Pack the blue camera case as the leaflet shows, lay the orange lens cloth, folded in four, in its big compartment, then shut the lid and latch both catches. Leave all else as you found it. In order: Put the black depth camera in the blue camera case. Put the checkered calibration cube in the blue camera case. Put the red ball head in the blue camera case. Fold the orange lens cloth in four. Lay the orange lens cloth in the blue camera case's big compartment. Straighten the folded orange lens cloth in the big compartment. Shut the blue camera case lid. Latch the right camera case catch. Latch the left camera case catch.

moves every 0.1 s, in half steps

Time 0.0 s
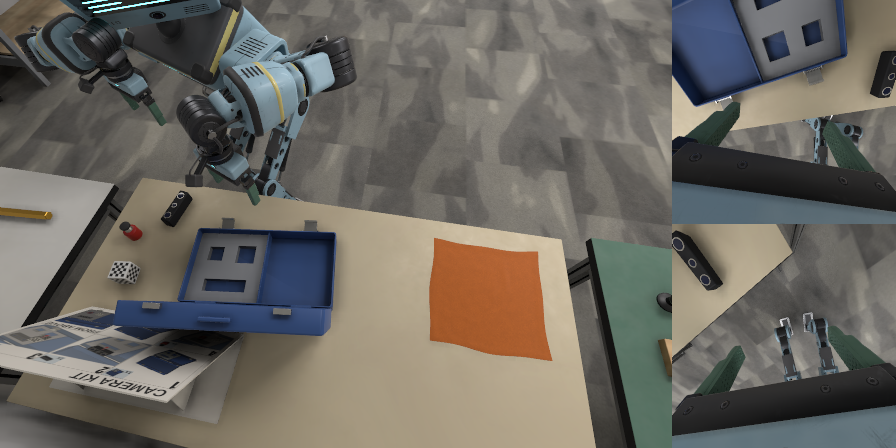C560 R361659431500600501417500556110e296628463 L437657363500600500417500556110e496610412

hold
Re502514494
Re508530486
Re512544481
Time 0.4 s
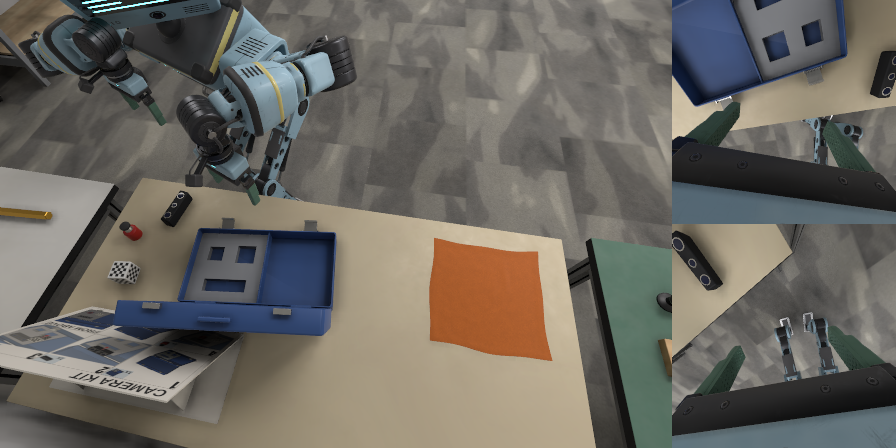C560 R361659431500600501417500556110e297631462 L437657363500600500417500556110e496610412

Re514546479
hold
hold
R500498500
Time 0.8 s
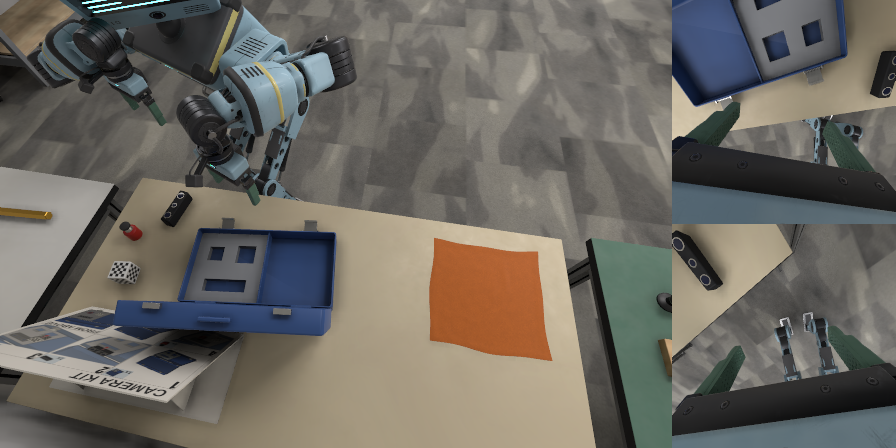C560 R361659431500600501417499556110e298637459 L437657363500600500417500556110e496610412

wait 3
B500501501
B501504503
B501508505
B502512508
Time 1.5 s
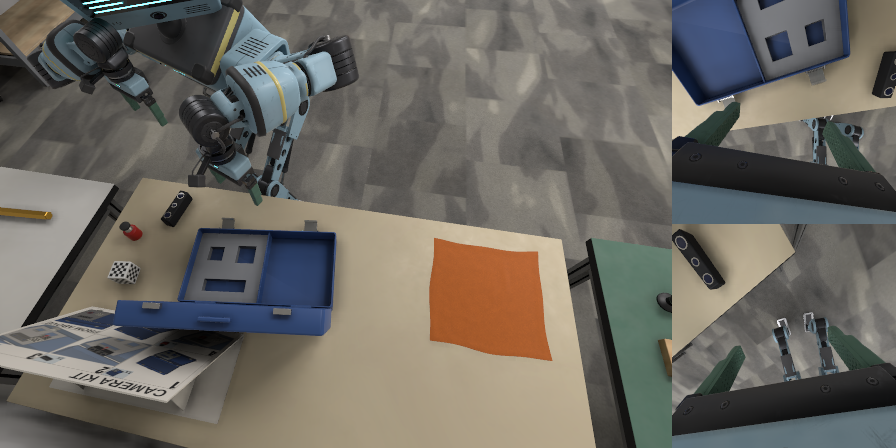C560 R363659430500600501417500556110e300637458 L439657362500600499417500555110e498610412

B502515510
B503519513
B504522515
B504525518
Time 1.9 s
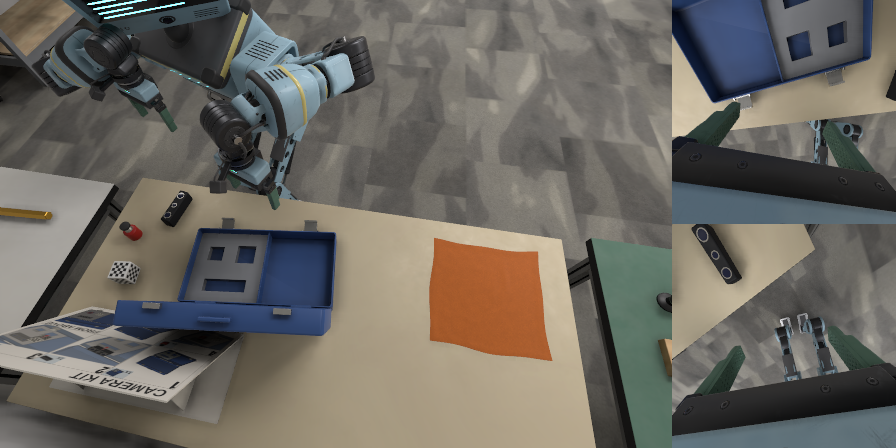C560 R372659423500600501415500552110e308637448 L451657358500600499415500552110e508610410

B504528520
B504531521
B505533522
B505535524
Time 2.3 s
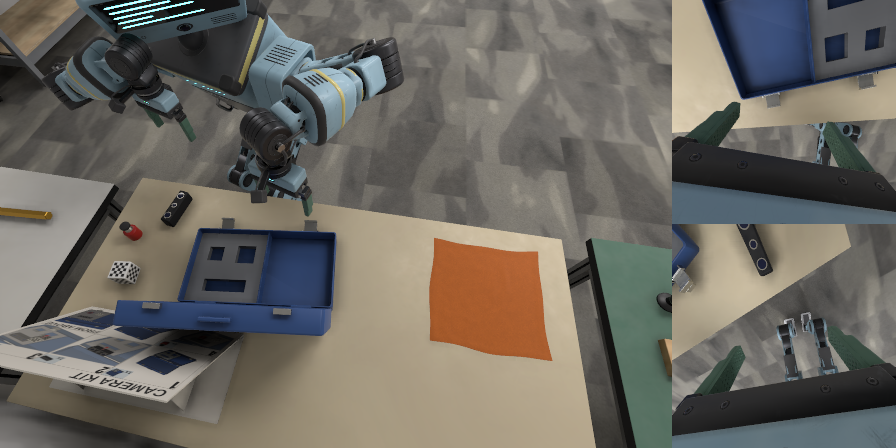C560 R388659413500600501412499547110e322637434 L471657353500600499412500547110e524610408

B505537526
B506538526
B506538526
B505539527
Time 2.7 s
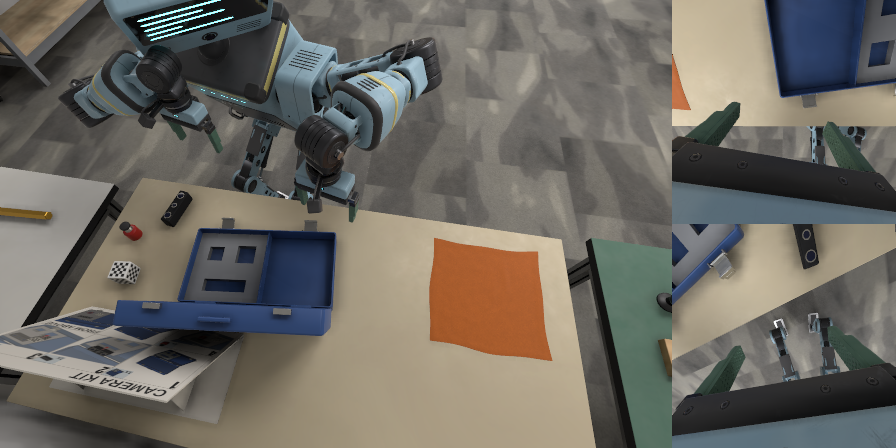C560 R408659401500600501408499540110e341637417 L495657348500600499408500540110e544610407

B505539527
B506538526
B506537526
B505537525
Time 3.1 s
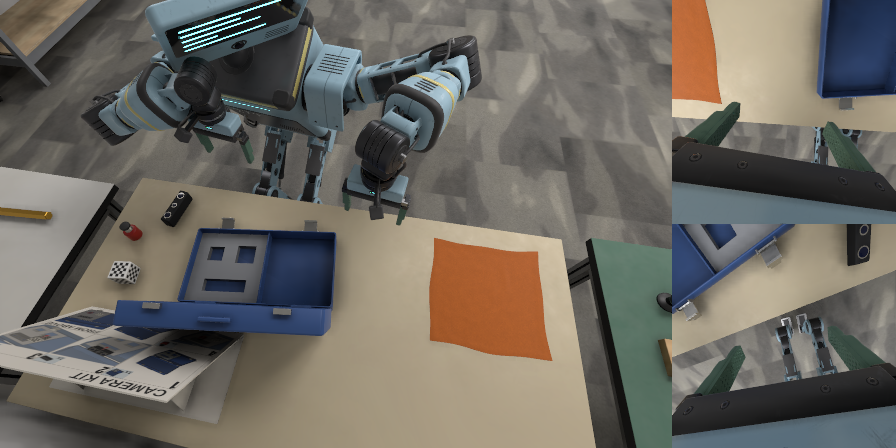C560 R429659390500600501405499532110e362637401 L521657344500600499405500532110e565610408

B505535524
B505533523
B504531522
B504528519
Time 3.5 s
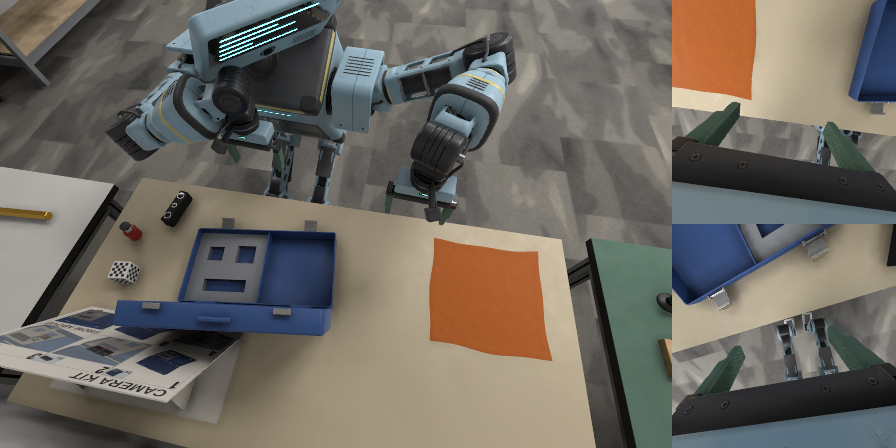C560 R449659383500600501403499526110e381637389 L544657344500600499403500525110e583610410

B504525517
B504522515
B503519513
B502515511
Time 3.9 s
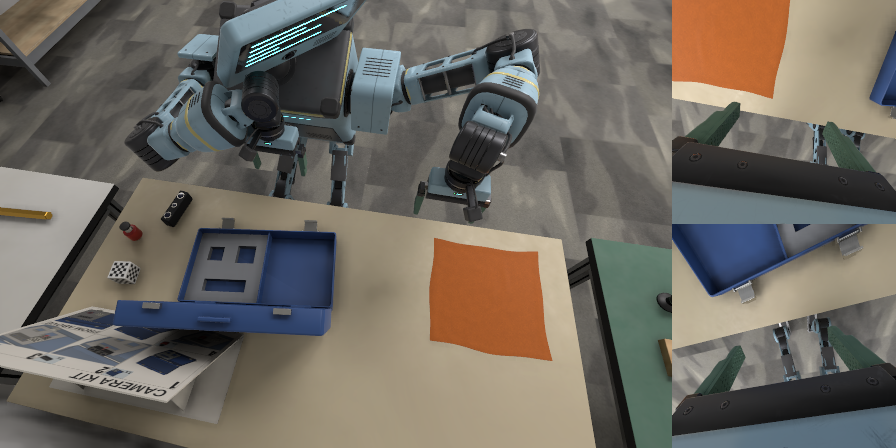C560 R461659379499600501402499522110e394637381 L557657344500600499402500521110e595610412

B502512508
B501508506
hold
hold
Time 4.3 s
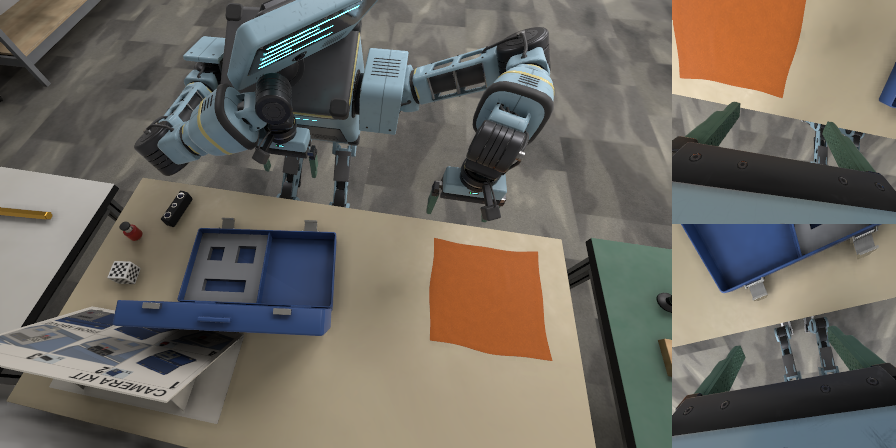C560 R468659377499600501402499519110e399637379 L565657344500600499402500519110e599610413

hold
hold
hold
hold
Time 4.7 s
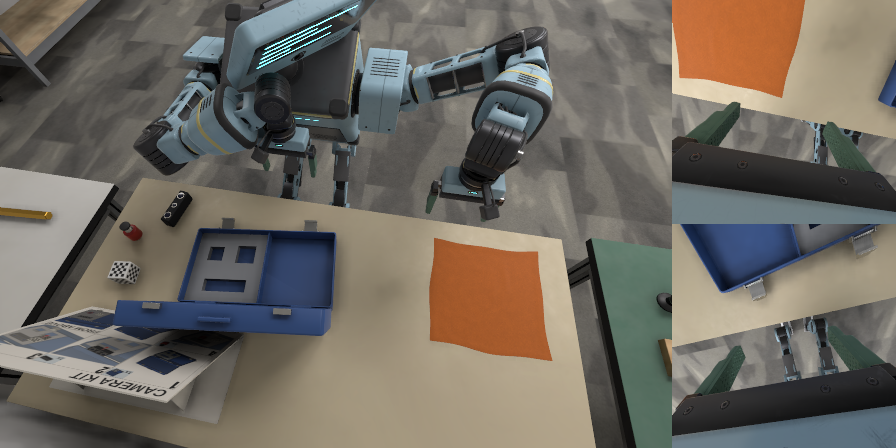C560 R467659377500600501402499519110e399637379 L564657344500600499402500519110e599610413

hold
hold
E491500
E467500
E433500
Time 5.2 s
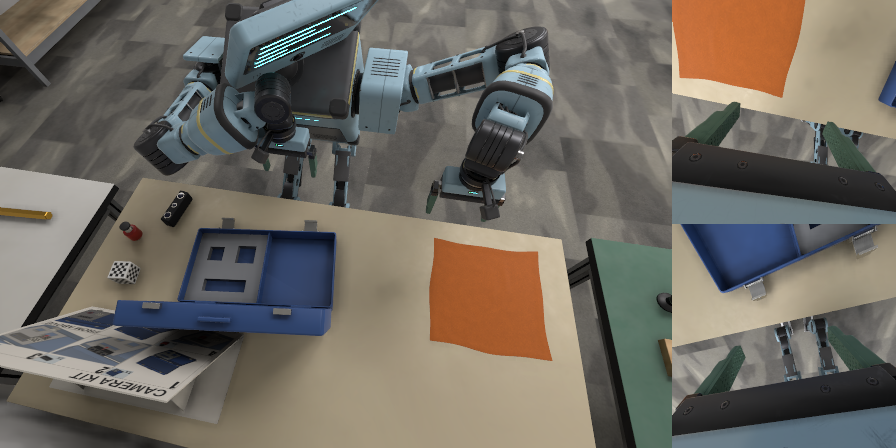C560 R468659377500600501402499519110e399637379 L564657344500600499402500519110e599610413

E400500
E377500
E369500
E378500
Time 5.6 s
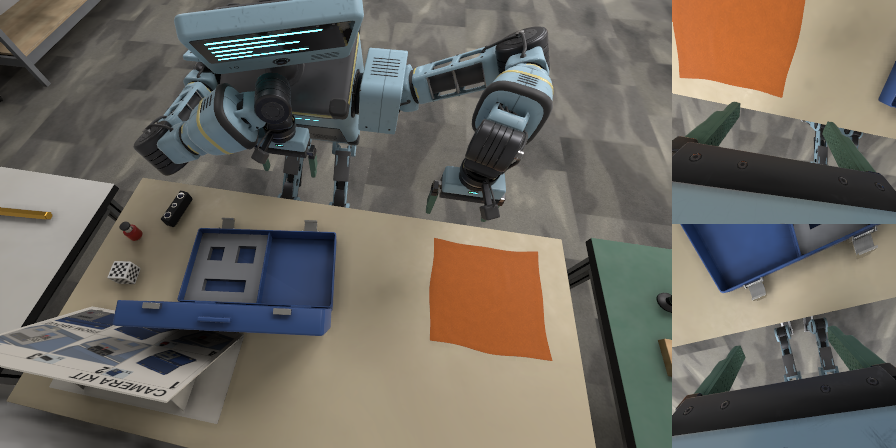C560 R468659377500600501402499519110e399637379 L564657344500600499402500519110e599610413

E401500
E436500
hold
hold
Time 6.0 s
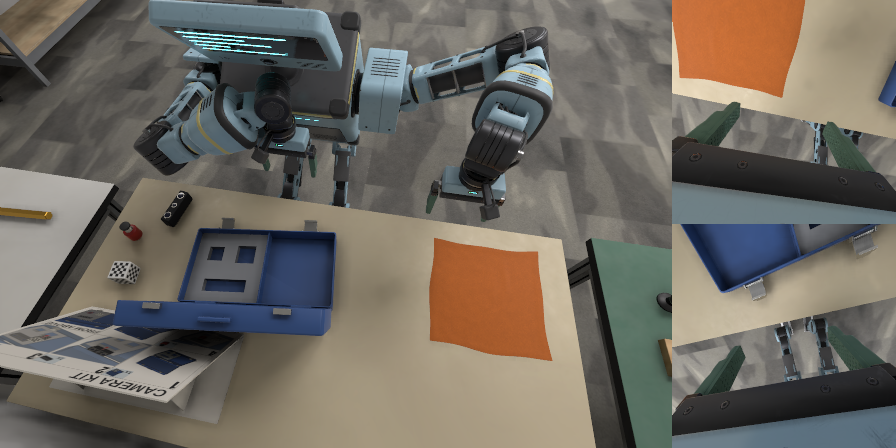C560 R468659377500600501402499519110e399637379 L564657344500600499402500519110e599610413

hold
hold
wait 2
R480506500500500500497e476492504
R457514500500502500492e443484511
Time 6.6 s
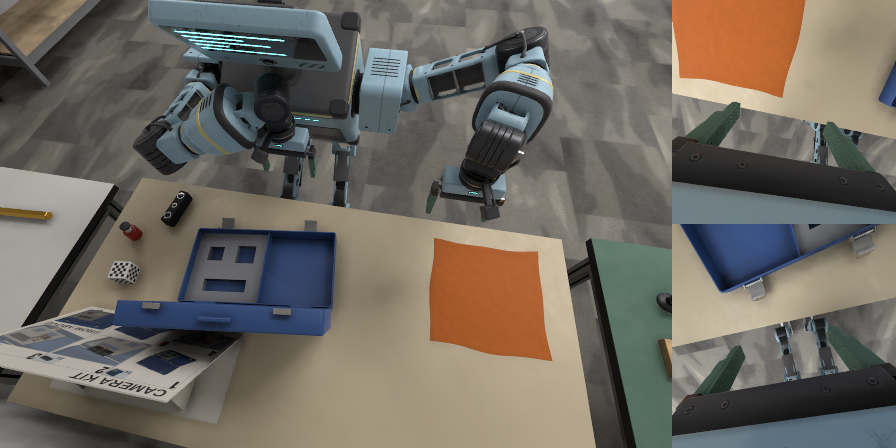C560 R466659377499600501402499519107e397637379 L565657344500600499402500519110e599611413

R431524499e412478521
R414530498500504500494e395468534
R404532498e389462548
R404530498500504500495e392468555
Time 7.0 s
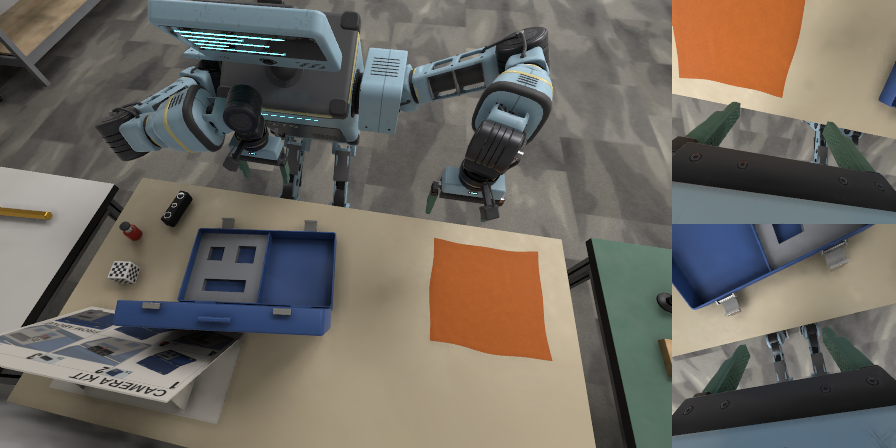C560 R449665377500600500402499522096e376630386 L564657344500600499402500519110e599611413

R406528498500504500500e404494551
R406530500500504500494e413518547
R406532499
R404532498500504500494
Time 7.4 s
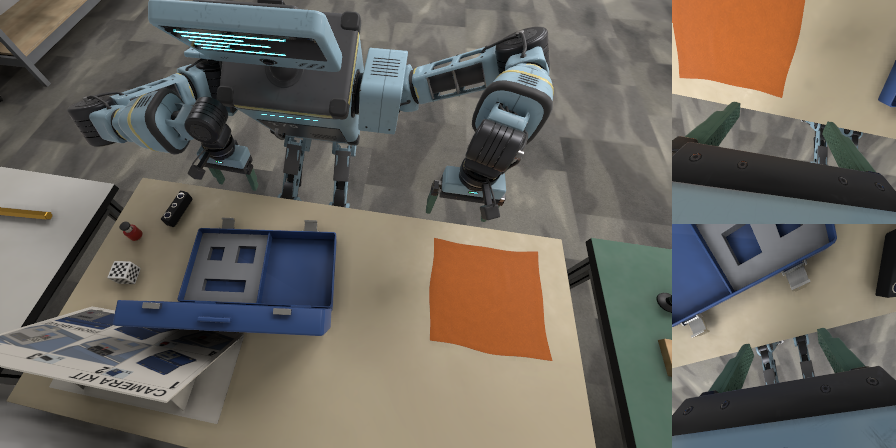C560 R431671377500600500403500524085e356632397 L564657344500600499402500519110e599610413

R404532498
R406530498500504502495
R406530498500504502500e441526564
R406532498500504502494e442522570
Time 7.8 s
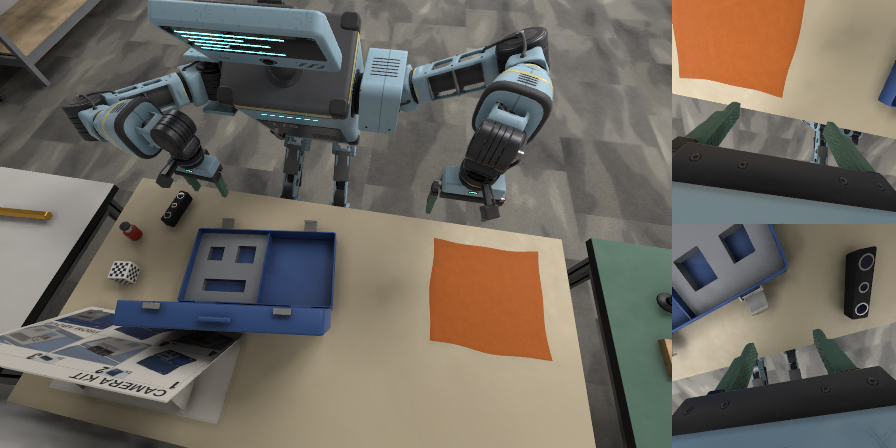C560 R408679377500600500404500527074e341640411 L564657344500600499402500519110e599611413

R406532498500504500500
R406530498500504500495
R404530498
R408530499500504502497
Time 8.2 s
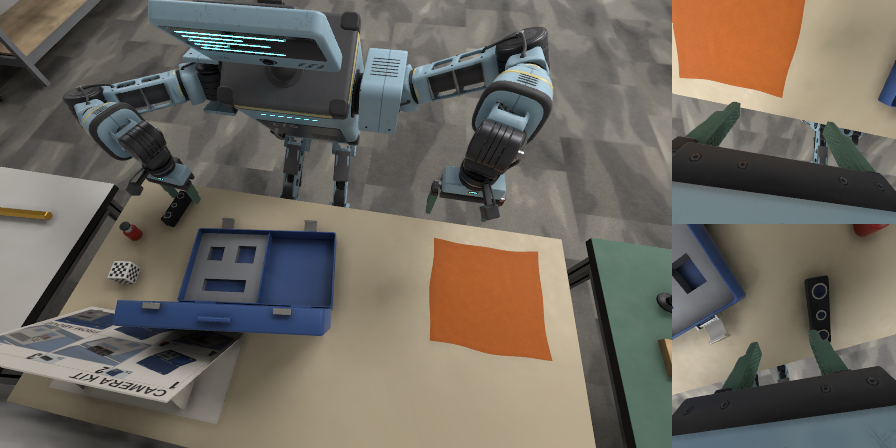C560 R390685377500600500404500529063e331646427 L564657344500600499402500519110e599611413

R427524500
R447518498
R471510497498502500500
hold
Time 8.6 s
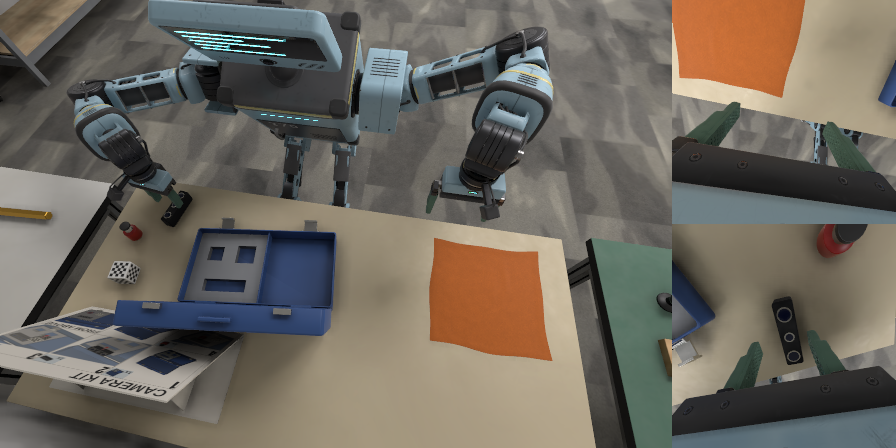C560 R375690377500600500405500531060e327649435 L564657344500600499402500519110e599611413

hold
hold
hold
R498512509
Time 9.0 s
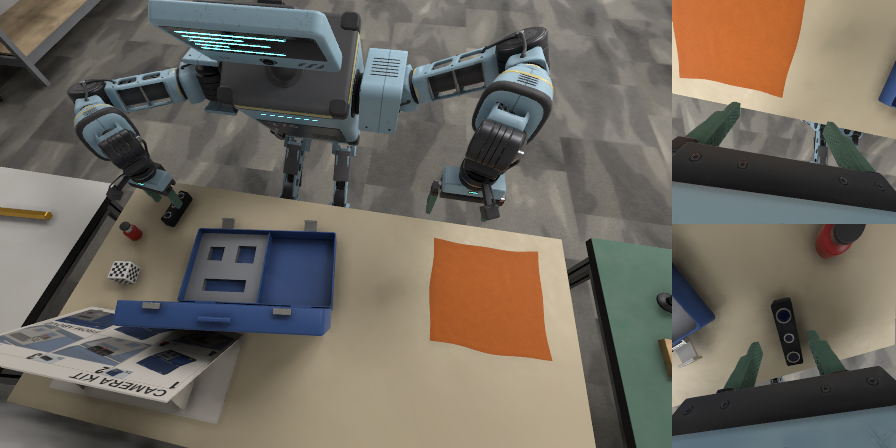C560 R375690377500600500405500532060e327649436 L564657344500600499402500519110e599610413

R497528515500500500492
R496540513e495504517
R497546507500500500496e496506513
R498540502
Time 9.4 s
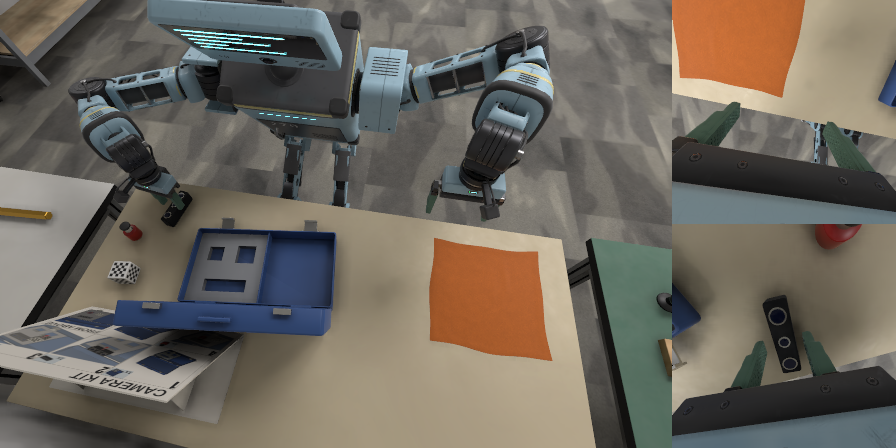C560 R374696379500600500405500532048e326650439 L564657344500600499402500519110e599610413

R500532502
R500516500
hold
hold
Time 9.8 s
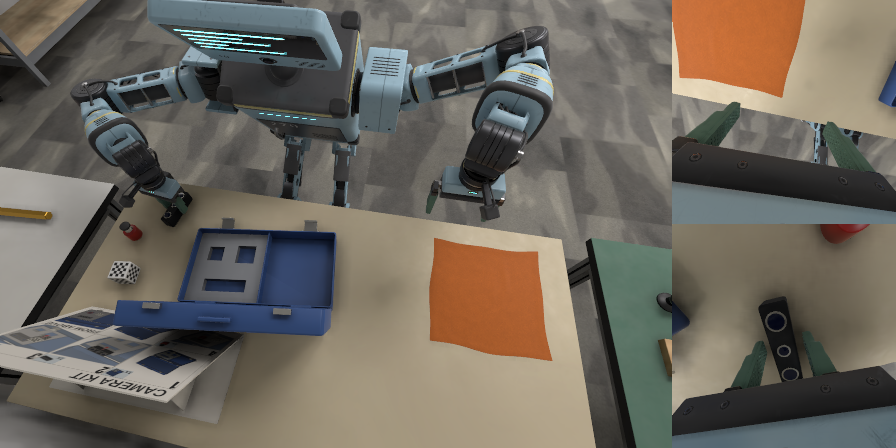C560 R374702379500600500405500532048e326652439 L564657344500600499402500519110e599610413

R500500500500500500460
R500500500500500500460
R500500500500500500460
R500500500500500500468
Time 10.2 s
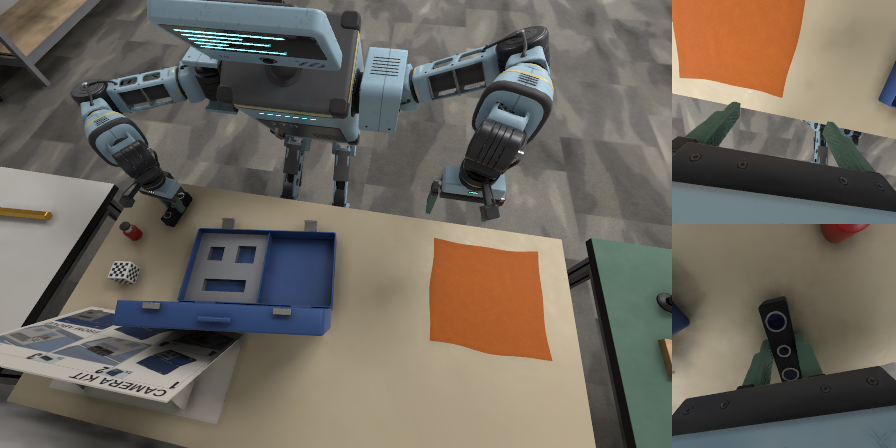C560 R374702379500600500405500532030e326652439 L564657344500600499402500519110e599610413

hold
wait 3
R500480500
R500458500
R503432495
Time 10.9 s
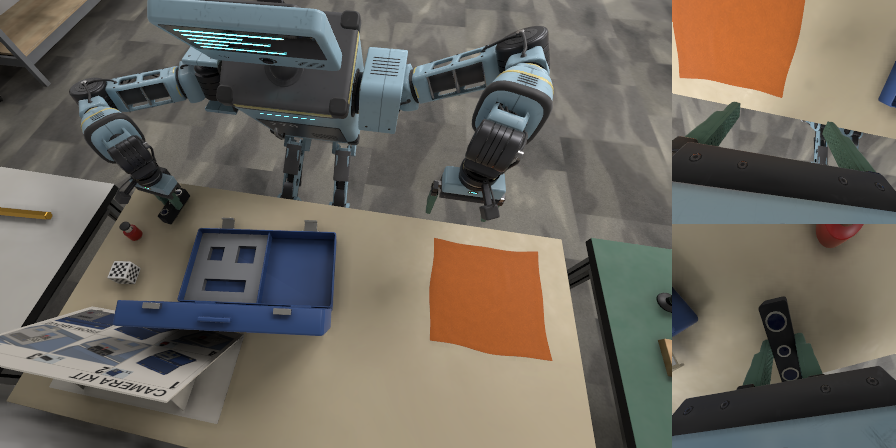C560 R374698379500600500405500532029e326651439 L564657344500600499402500519110e599610413

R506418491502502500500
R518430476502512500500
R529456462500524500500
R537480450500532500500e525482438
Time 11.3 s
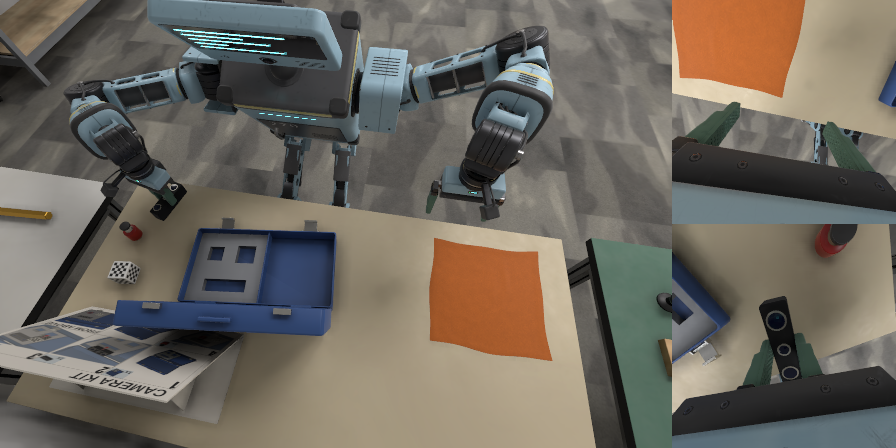C560 R378684375500600500408500540029e329646431 L564657344500600499402500519110e599610413

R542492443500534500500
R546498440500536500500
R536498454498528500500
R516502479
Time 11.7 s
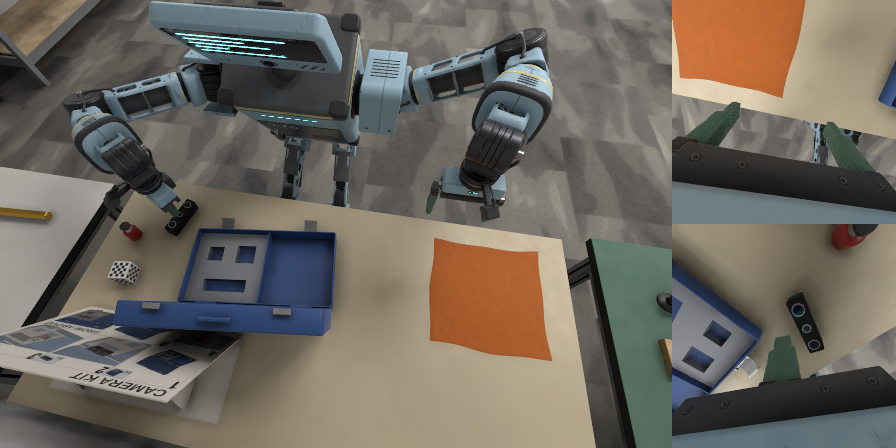C560 R387682362500600500421500562000e336644418 L565657344500600499402500519110e599611413

hold
hold
R495506505500496500510
R492510512500490500530
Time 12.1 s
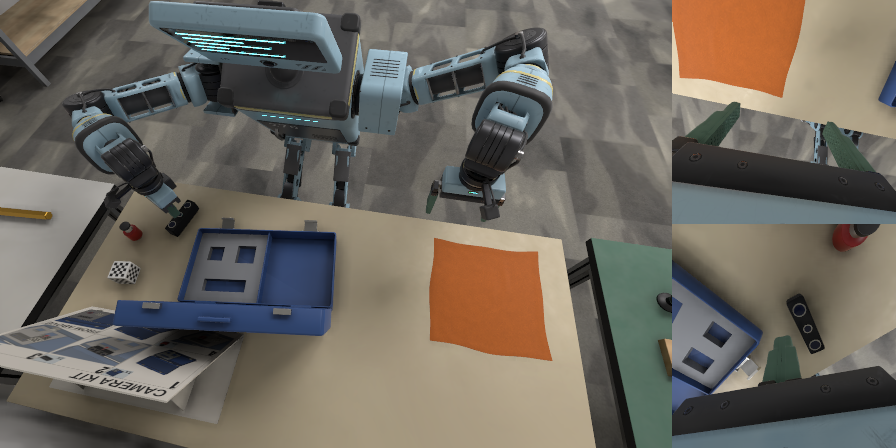C560 R386683363500600500420500560006e336644418 L565657344500600499402500519110e599611413

R485516519500484500500
R481522526500478500537
R479526526500476500500
R481524526500478500518
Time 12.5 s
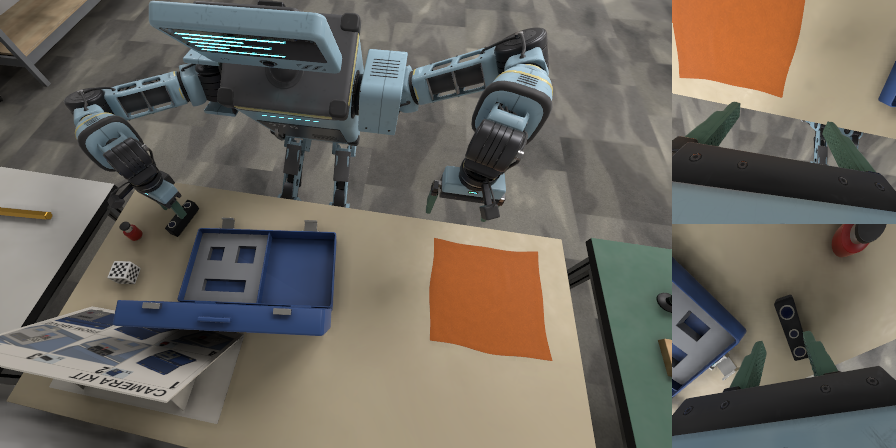C560 R383688368500600500413500549050e332647423 L564657344500600499402500519110e599611413

R484518521500482500500
R488514514500488500500
R495508507500494500500
R498502502
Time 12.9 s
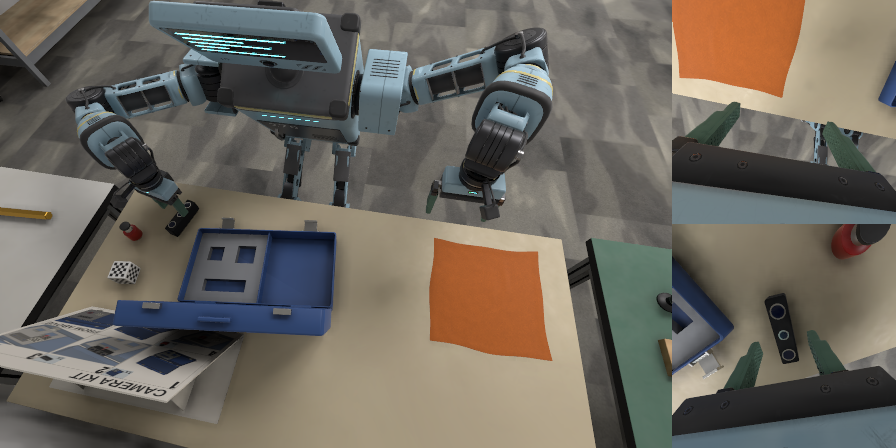C560 R380691371500600500408500540060e330649428 L564657344500600499402500519110e599611413

hold
hold
R500510500500500500497
R500524500500500500491
R500538500
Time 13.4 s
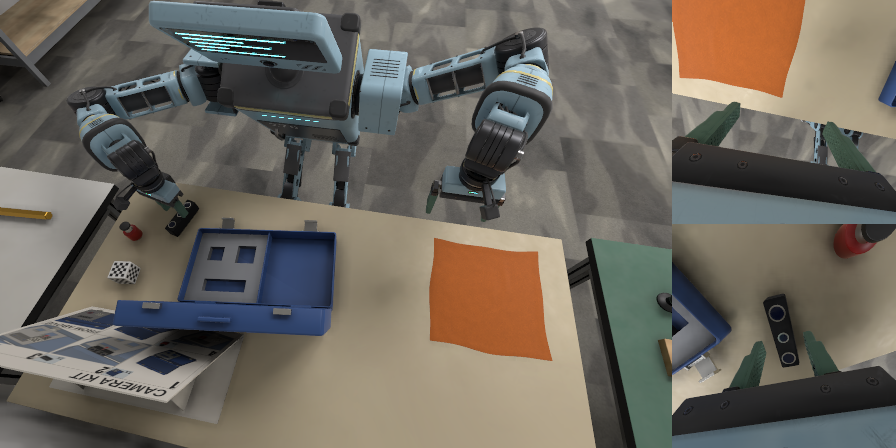C560 R380694371500600500408500540051e330649428 L564657344500600499402500519110e599611413

R502542500500500500497
R502538500
R502530500
R500516500
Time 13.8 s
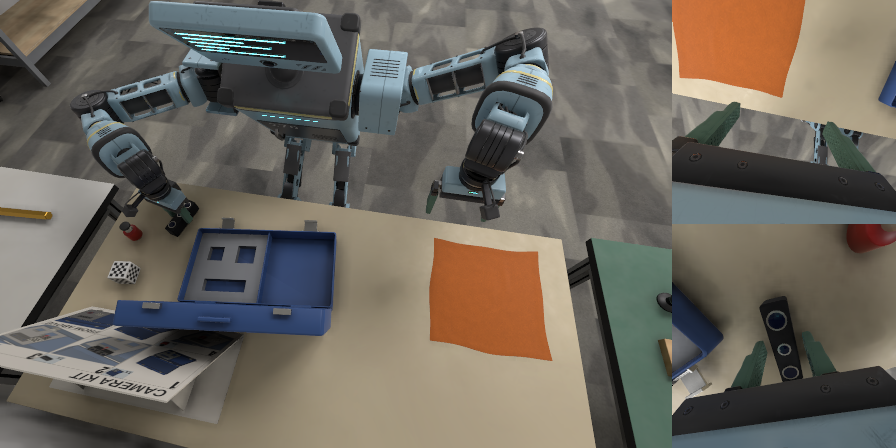C560 R381701371500600500408500540048e330653428 L564657344500600499402500519110e599611413

hold
R500500500
R500500500500500500460
R500500500500500500460
R500500500500500500460
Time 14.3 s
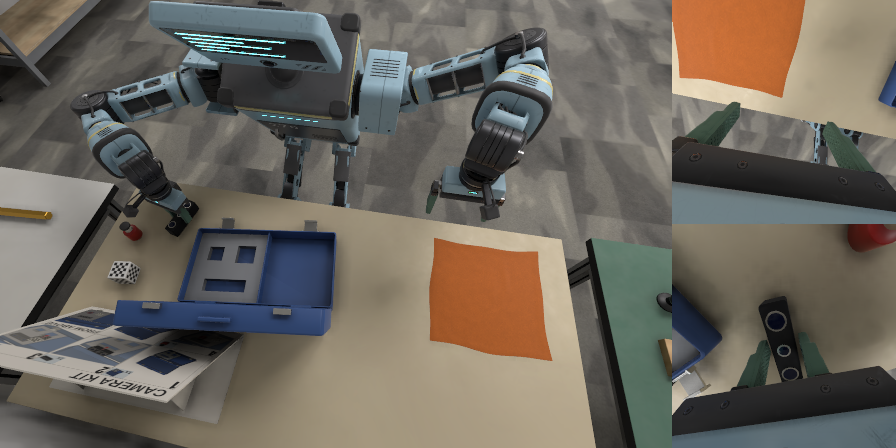C560 R380702371500600500408500540031e330653428 L564657344500600499402500519110e599611413

R500500500500500500469
hold
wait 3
R500480500
R500456500e502478498
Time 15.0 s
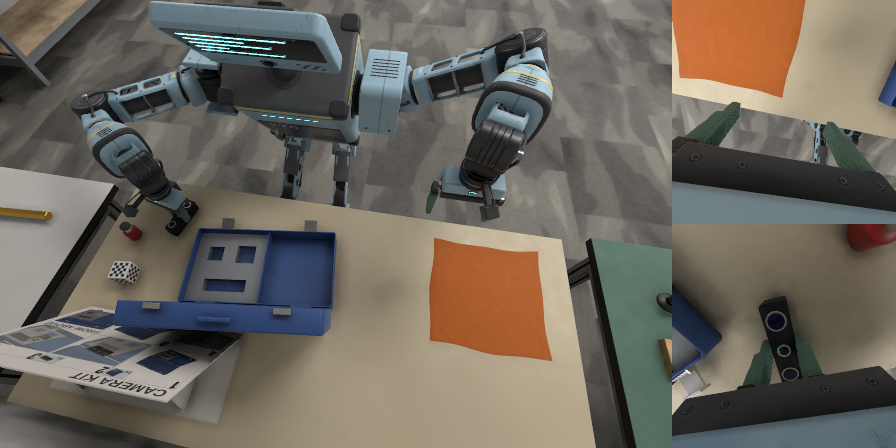C560 R380700371500600500408500540029e330653428 L564657344500600499402500519110e599611413

R503428495e504468491
R508416488500502500500e510468480
R518432476502514500500e518470466
R528458464502526500500
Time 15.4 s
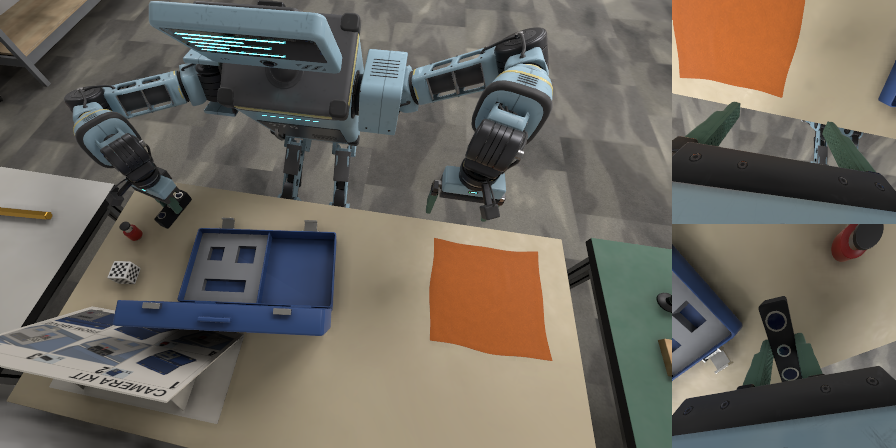C560 R382685368500600500410500544029e332646424 L564657344500600499402500519110e599611413

R536482452500532500500
R541492445498536500500
R544496443498536500500
R544498443500536500500
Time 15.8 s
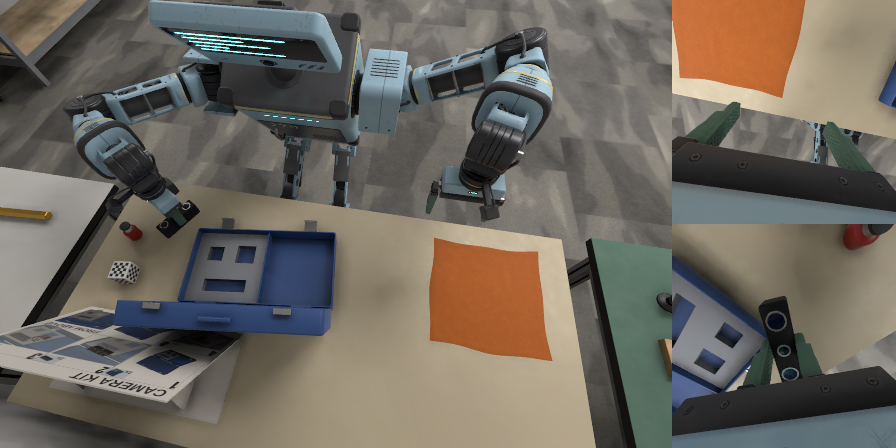C560 R391682357500600500424500565029e340643412 L564657344500600499402500519110e599611413

R544498441500536498500
R544498441498536498500
R544498443498536500500
R544498443500536500500
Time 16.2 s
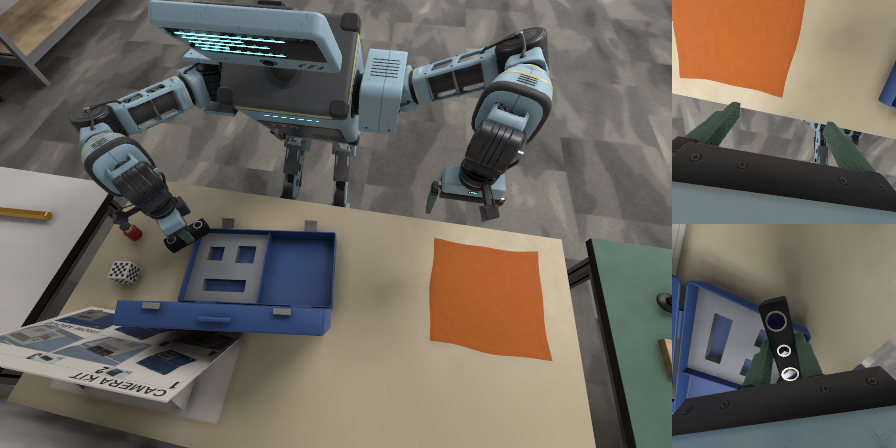C560 R400682344500600500445500583029e350642400 L564657344500600499402500519110e599611413

R544496443500536500500
R544496443498536500500e557486459
R544498443498536500500e562486460
R542498443498536500500
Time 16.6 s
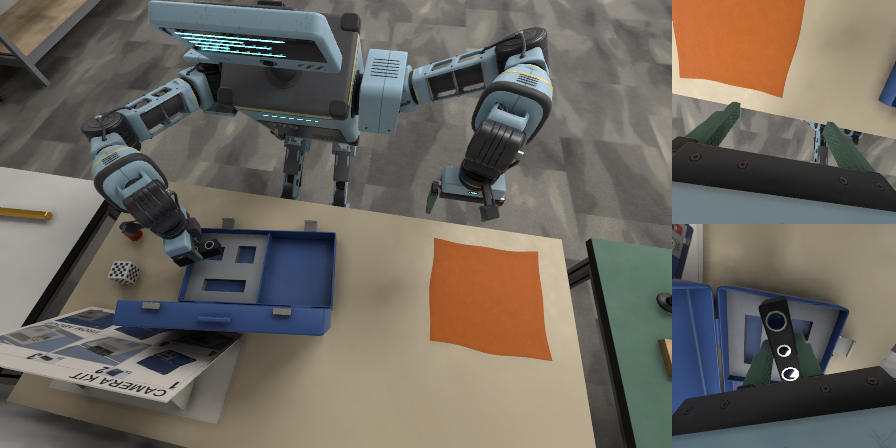C560 R409681332500600501470500595029e363640391 L564657344500600499402500519110e599611413

R542498443500536500500
R542498443500536500500
R541504447498536500500
R536516454498532500500
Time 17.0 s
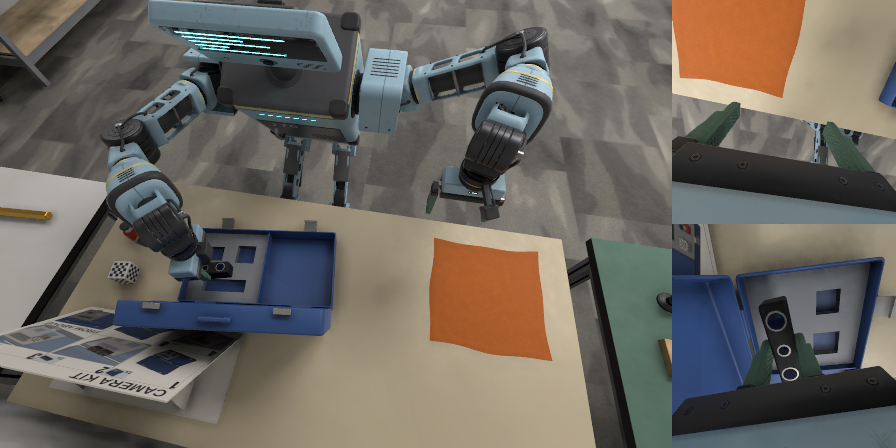C560 R418682320500600501497499600029e378639383 L565657344500600499402500519110e599610413

R523536469498518498500
R509552484
R501550496
R502538500500500500500
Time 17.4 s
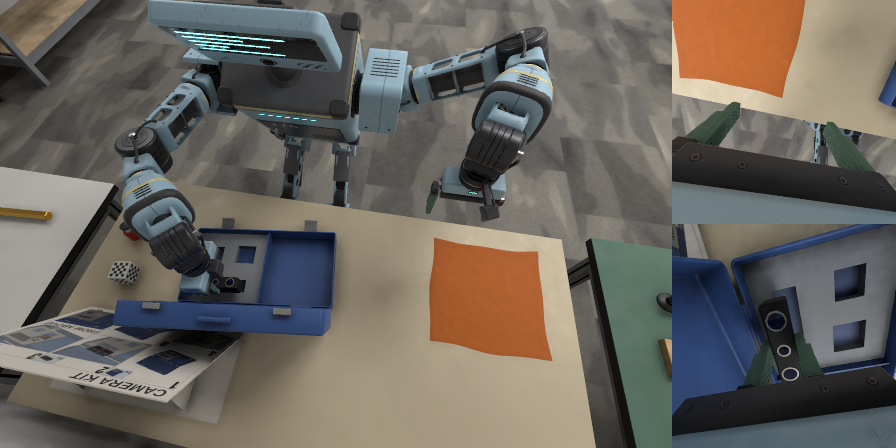C560 R421690315500600500505500600029e383644381 L564657344500600499402500519110e599611413

R500518500
hold
hold
hold
R500500502
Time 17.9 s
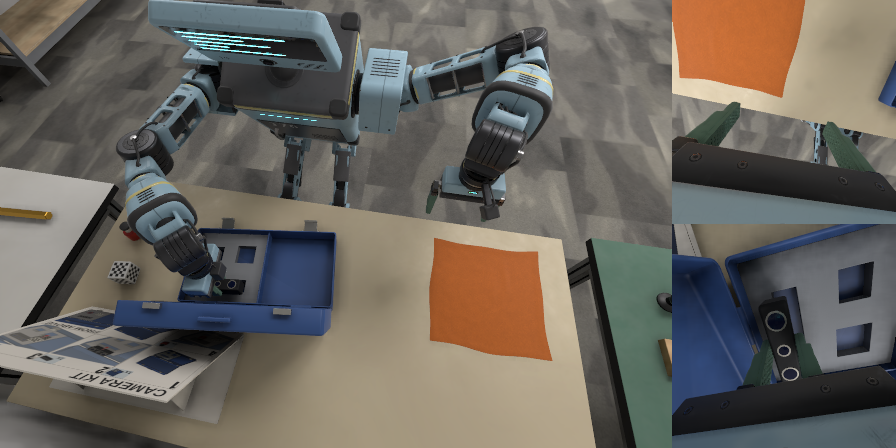C560 R421694315500600500505500600029e382645381 L564657344500600499402500519110e599611413

R501502504
R500502508
R496502511
R496504511
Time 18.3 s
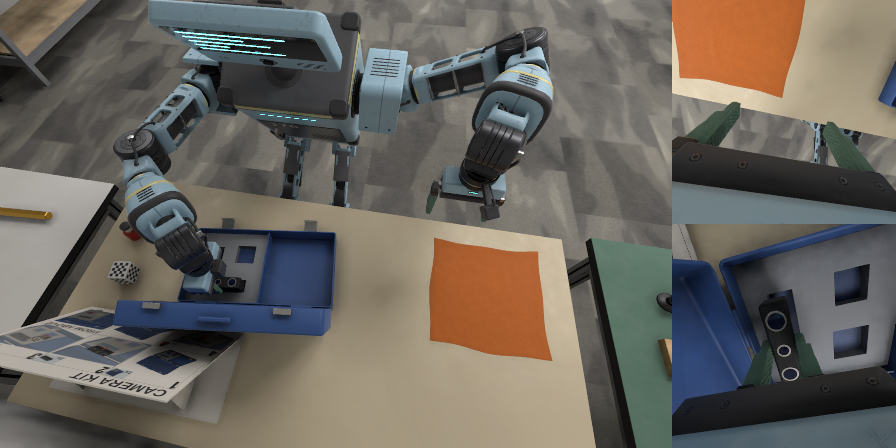C560 R421694317500600500505500600029e381645382 L564657344500600499402500519110e599611413

R498506509
R499508506
R499508506
R499510504
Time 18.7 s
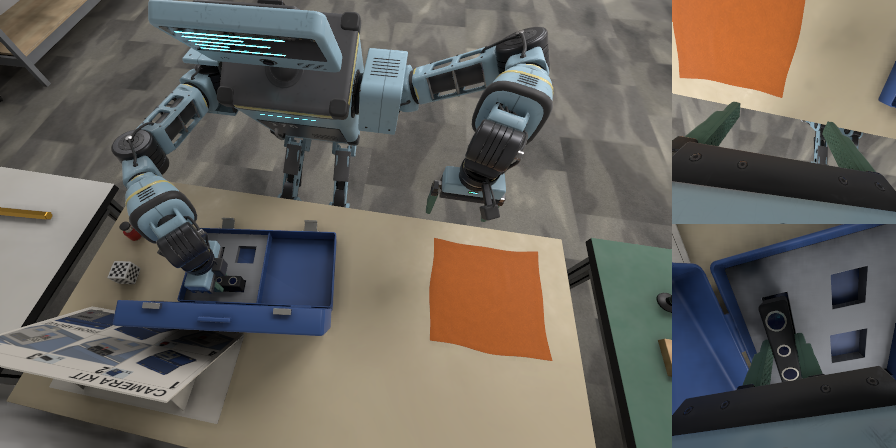C560 R421696318500600500505500600029e379646382 L564657344500600499402500519110e599611413

R498510502
R500510500
R500510500
R500512500
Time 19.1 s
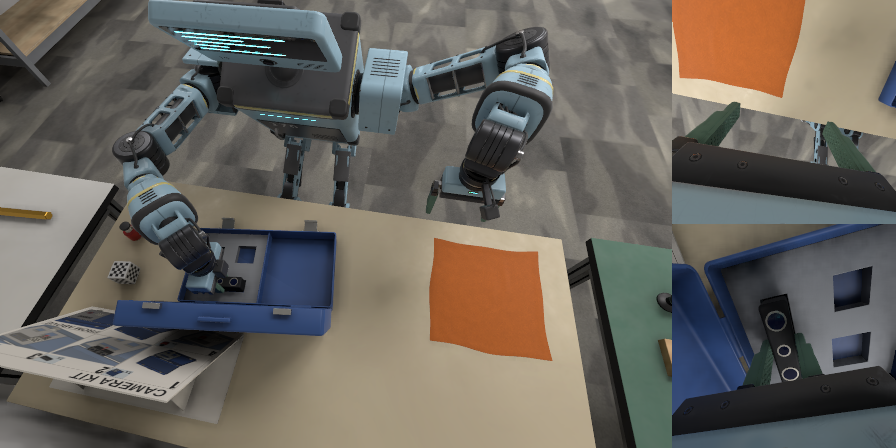C560 R421699318500600500505500600029e378648382 L564657344500600499402500519110e599611413

R500512500
R500510500
hold
hold
